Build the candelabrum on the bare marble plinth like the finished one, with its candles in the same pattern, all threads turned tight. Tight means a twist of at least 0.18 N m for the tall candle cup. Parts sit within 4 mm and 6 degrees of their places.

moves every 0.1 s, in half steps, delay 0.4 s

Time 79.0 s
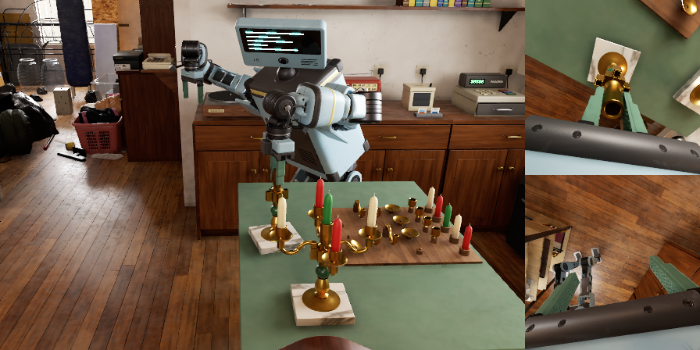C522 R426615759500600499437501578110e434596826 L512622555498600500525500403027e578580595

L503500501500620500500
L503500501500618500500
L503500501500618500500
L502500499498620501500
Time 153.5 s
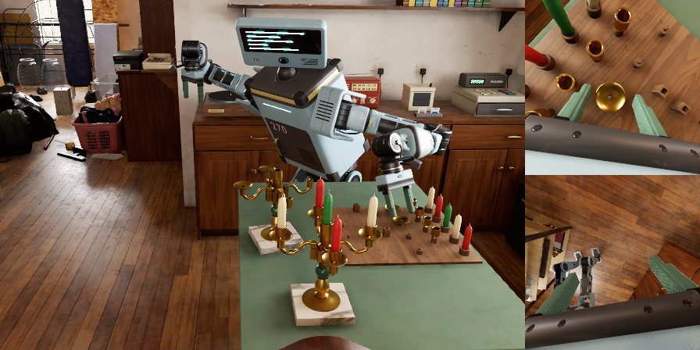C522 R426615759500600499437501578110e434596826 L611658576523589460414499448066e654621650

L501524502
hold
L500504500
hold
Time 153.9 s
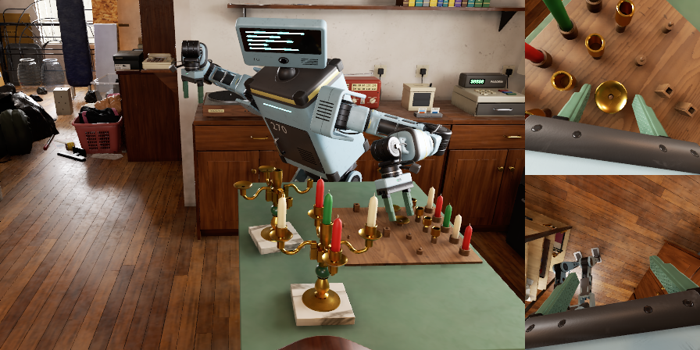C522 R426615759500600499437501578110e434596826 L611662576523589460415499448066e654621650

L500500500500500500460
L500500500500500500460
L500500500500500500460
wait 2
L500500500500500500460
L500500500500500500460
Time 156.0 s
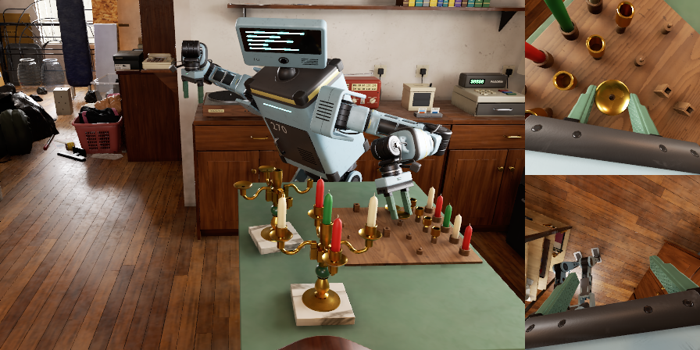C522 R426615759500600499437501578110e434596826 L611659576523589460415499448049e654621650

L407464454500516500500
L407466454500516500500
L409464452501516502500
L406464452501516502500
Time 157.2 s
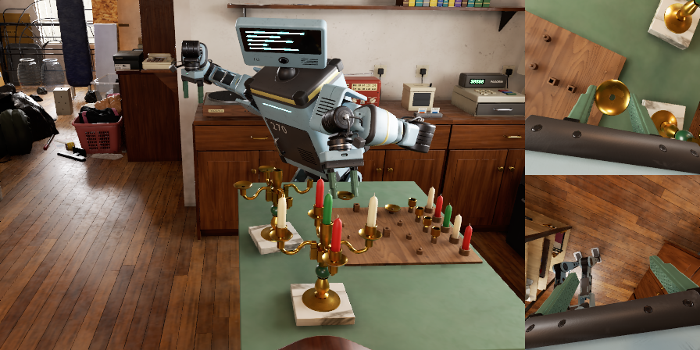C522 R426615759500600499437501578110e434596826 L558631549508590458403498476049e622604605

L409464452499516503500
L418470459499514503500
L435482466498510501500
L462500479500506500500
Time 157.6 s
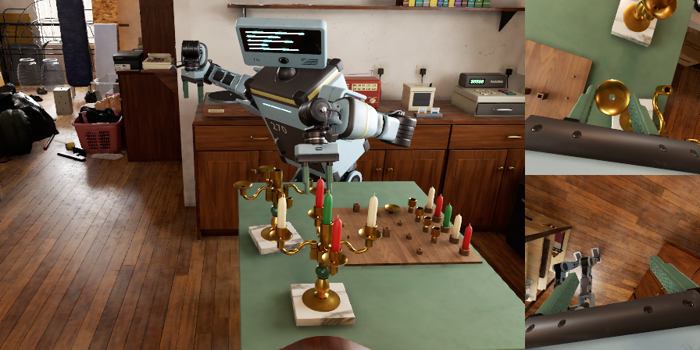C522 R426615759500600499437501578110e434596826 L537623539503591458401497487049e604597596

L486516493500504500500
L499516498
hold
hold
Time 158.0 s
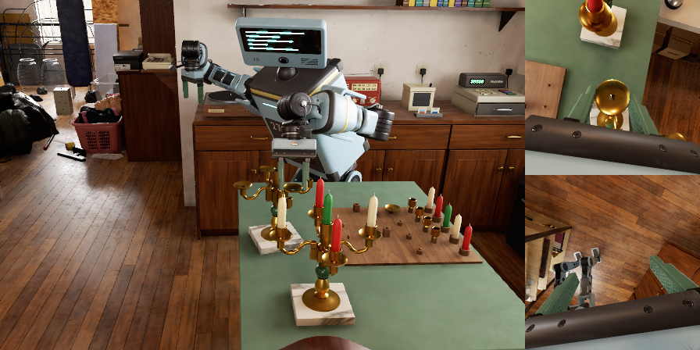C522 R426615759500600499437501578110e434596826 L521618531498591458400497496049e586591592

hold
L500502500
L500506500
L500508500499500498500
L498508501
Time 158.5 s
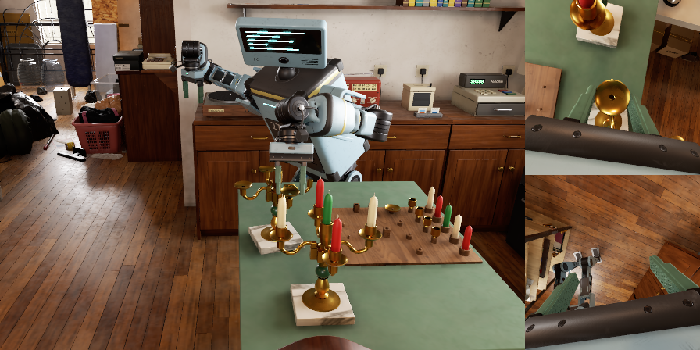C522 R426615759500600499437501578110e434596826 L520621530498591458400496498049e585592592

L498508501
L498508501
L500506500
hold
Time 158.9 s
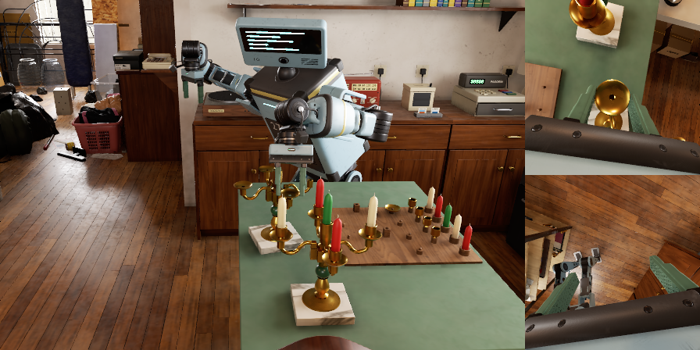C522 R426615759500600499437501578110e434596826 L520622530498591458400497498049e585592592

hold
hold
L500500500500500500517
hold
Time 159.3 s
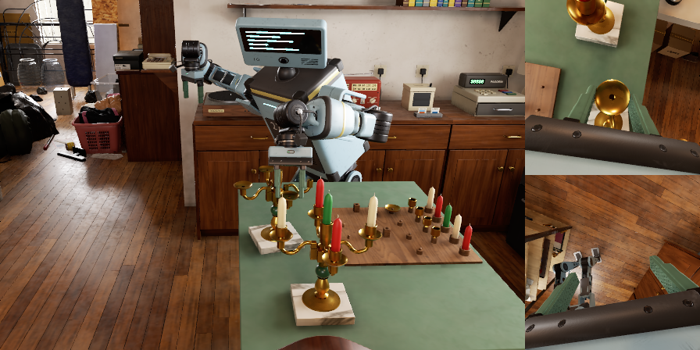C522 R426615759500600499437501578110e434596826 L520623530498591458400497498049e585592592

hold
hold
hold
hold
L500482500
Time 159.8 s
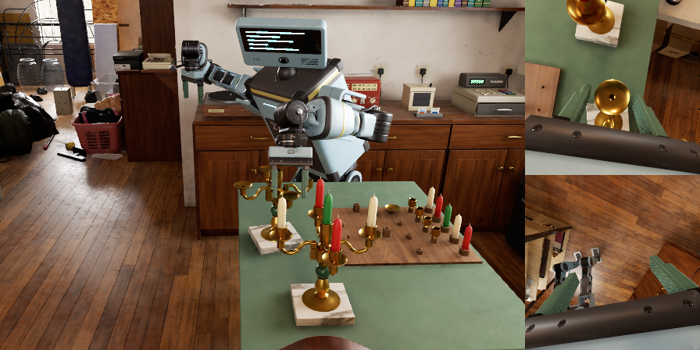C522 R426615759500600499437501578110e434596826 L520623530498591458400497498066e585592592

L501462502
L510446508500498500500
L527446518503494501500
L551476538507490500500e538504504
L571516554510486501500
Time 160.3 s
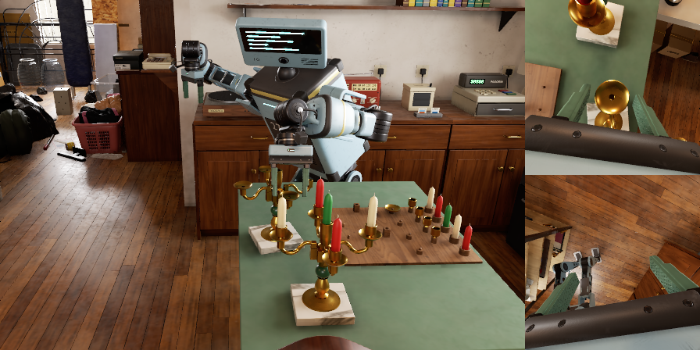C522 R426615759500600499437501578110e434596826 L520621530498591458400497498066e585592592

L582538559512484500500
L583542560513484501500
L581544561513484501500
L582544563513484501500
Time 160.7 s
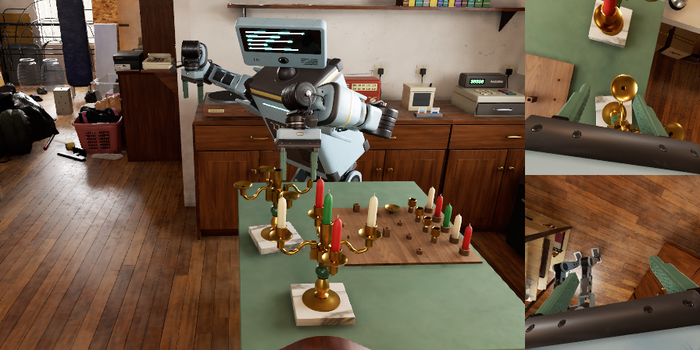C522 R426615759500600499437501578110e434596826 L528613536501592461400497492066e589589593

L582544563513484501500
L582544563514484503500
L581542561514486503500
L581542561511486502500
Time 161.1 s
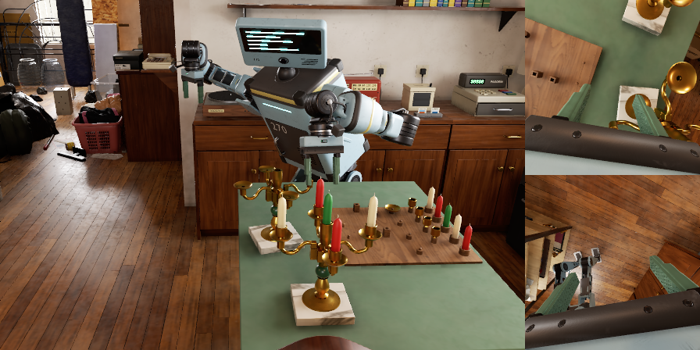C522 R426615759500600499437501578110e434596826 L545622549504595468402497480066e607596597

L581542561511484502500e571536556
L578540561512484504500e567532561
L580542563512484504500e565534570
L580542563512484504500e562532576
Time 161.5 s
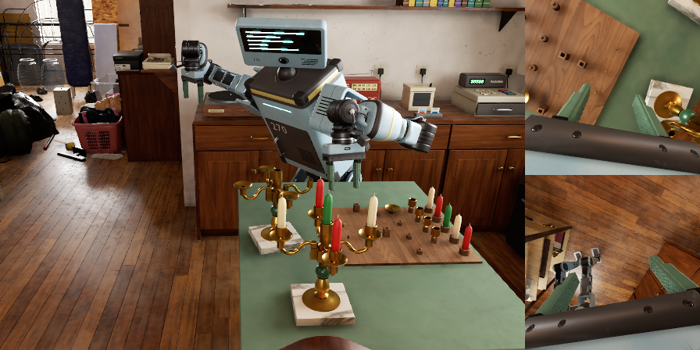C522 R426615759500600499437501578110e434596826 L563631563505597477405497469066e623604605

L578540561512486504500e560520583
L580540560512486504500e554520589
L578540561512484504500e551520596
L577540559511484505500e543502598
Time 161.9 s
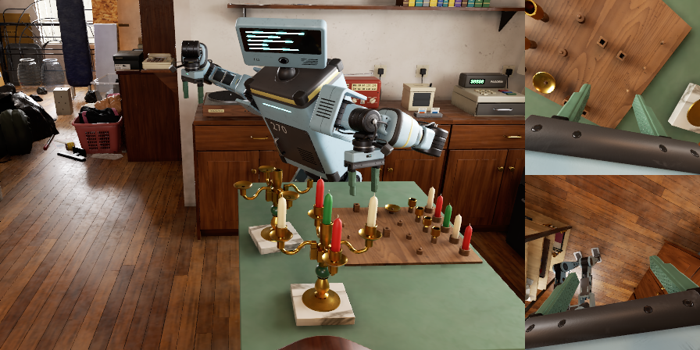C522 R426615759500600499437501578110e434596826 L581641576504599486409498458066e639612619

L572538555509486503500e539500599
L560534547508488504500e522508581
L536532529e513512552
Re500500500 L515528512503498501500
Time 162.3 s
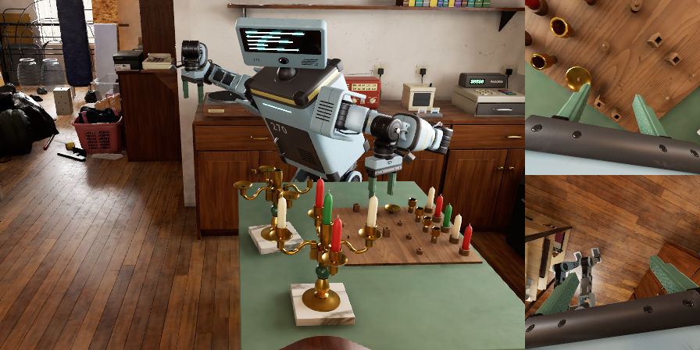C522 R426615759500600499437501578110e434596826 L598650589502600494415499447066e651617639

L504518502
hold
hold
hold
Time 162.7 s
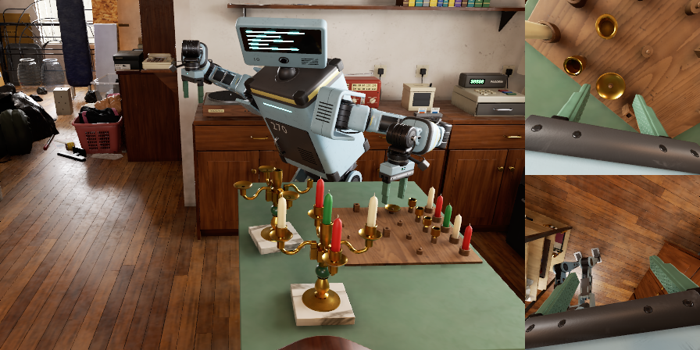C522 R426616759500600499437501578110e434596826 L609657598500600499419499442066e656618657

L502514499
L503528501
L503530501
L500522500498502501500
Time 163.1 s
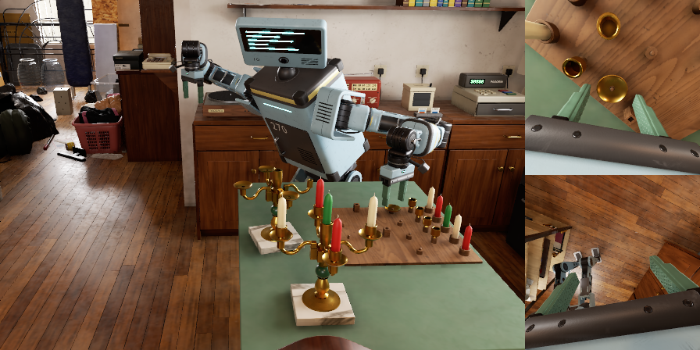C522 R426615759500600499437501578110e434596826 L609658598500600499419499442066e656618657

L500512500
L500504500
hold
L500500500500500500460
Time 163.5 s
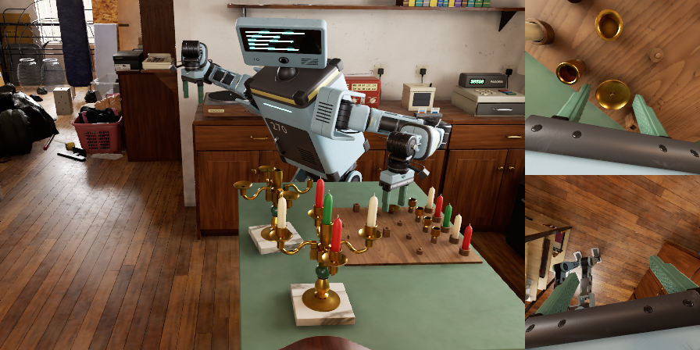C522 R426615759500600499437501578110e434596826 L609664598500600499419499442066e657618658

L500500500500500500460
L500500500500500500460
L500500500500498500460
L500500500500498500490
L500500500500500500490
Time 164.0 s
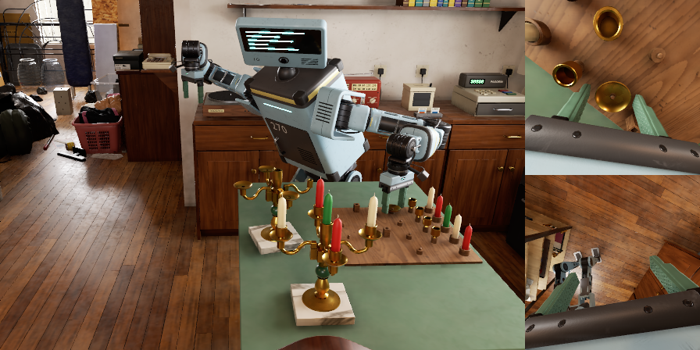C522 R426615759500600499437501578110e434596826 L609665598499600499418499442066e657619659

L500500500500500500490
hold
hold
hold
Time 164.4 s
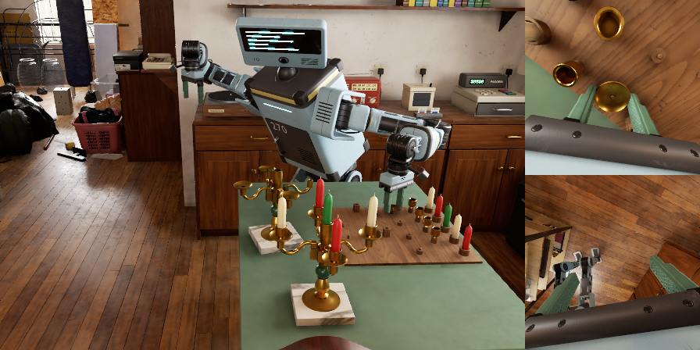C522 R426615759500600499437501578110e434596826 L609665598499600499419499442049e657619659

hold
hold
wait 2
L500482500
L493462497500502500500
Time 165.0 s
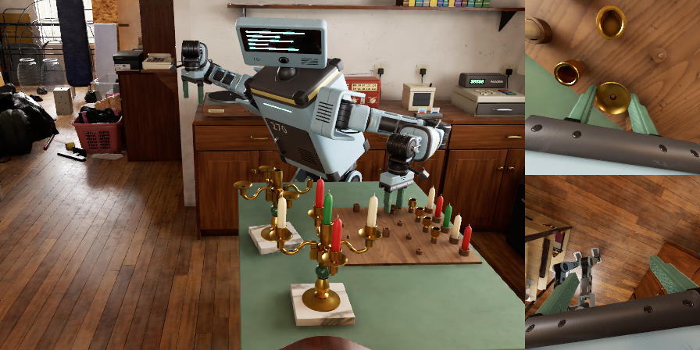C522 R426615759500600499437501578110e434596826 L609665598499600499419499442049e657619659

L471450485500510500500
L449444474500516500500
L431444464498522501500
L421448461498524501500
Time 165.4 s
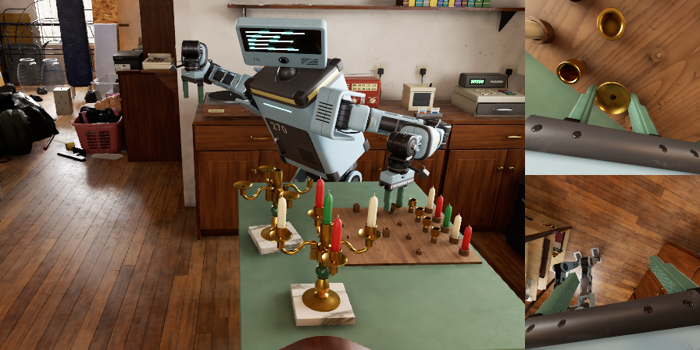C522 R426615759500600499437501578110e434596826 L609662598499600499419499442048e657619659

L416448460498526501500
L415448458498526501500
L415450458499526503500
L415450458499526503500
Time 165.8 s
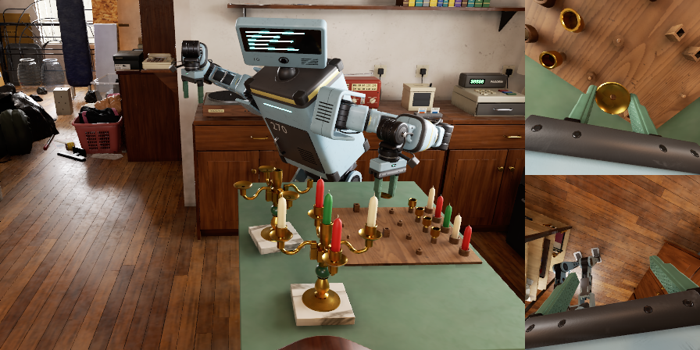C522 R426615759500600499437501578110e434596826 L597650592499600498412498453048e654616646

L418450459498526501500
L416448460498526501500
L416448460498526501500
L418450459498526501500
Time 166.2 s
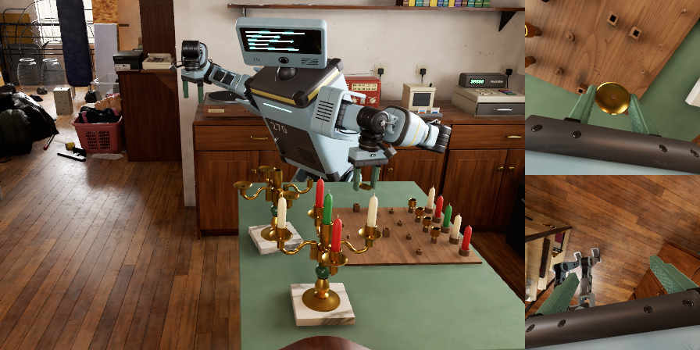C522 R426615759500600499437501578110e434596826 L579639583497600498404497471048e643611625

L418450459498526501500
L416450460499524503500
L419452460498524504500
L426462465497522502500
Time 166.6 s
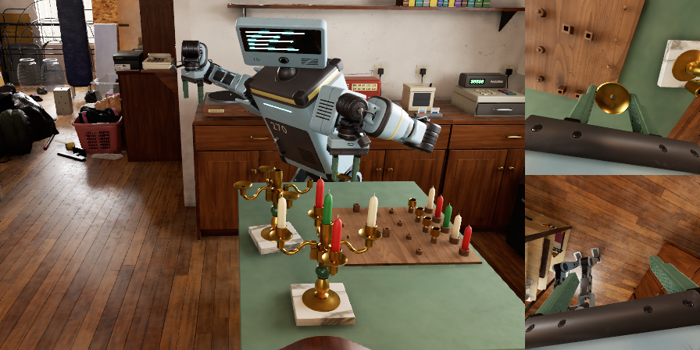C522 R426615759500600499437501578110e434596826 L560627574496600498400496491048e628605609

L447490475498516501500
L471518485500510500500
L488528493
L498522497
